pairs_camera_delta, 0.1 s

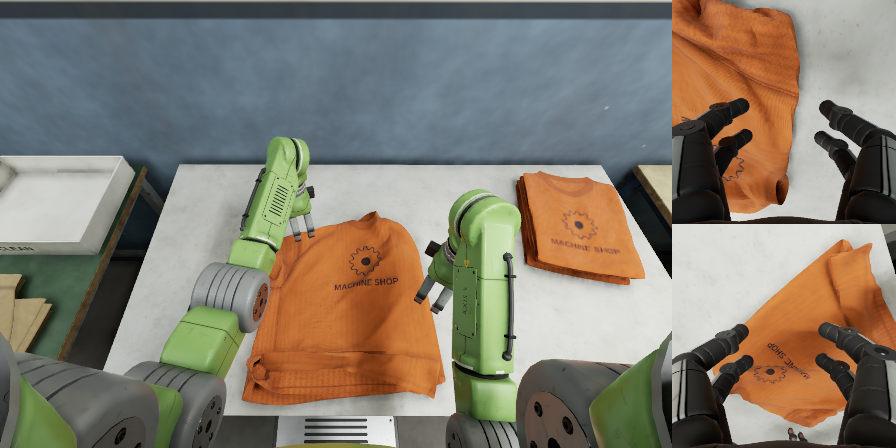R 215 132 663, 0 54 84, -57 69 -45, 69, tips 19 -43 147, 18 43 146, -18 43 146, -18 -43 146. L -101 -2 859, 0 55 84, -32 -79 52, 70, tips 19 43 147, 18 -43 147, -18 -43 147, -18 43 146. Base. Head 0 57. Camera 816, 0 -54 -84

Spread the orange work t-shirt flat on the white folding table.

R: position x=+0 y=+0 z=+0 rotation rx=-0.1 ry=+0.0 rz=+0.0 grip=+1 thumb thumb_x=+0 thumb_y=+0 thumb_z=+0 index index_x=+0 index_y=+0 index_z=+0 middle middle_x=+0 middle_y=+1 middle_z=+0 ring ring_x=+0 ring_y=+0 ring_z=+0 | L: position x=+4 y=-2 z=+14 rotation rx=+0.5 ry=+1.6 rz=+2.5 grip=+1 thumb thumb_x=+0 thumb_y=+1 thumb_z=+0 index index_x=+0 index_y=+0 index_z=+0 middle middle_x=+0 middle_y=-1 middle_z=+0 ring ring_x=+0 ring_y=+0 ring_z=+0 | base forward=+0 left=+0 turn_left=+0.0
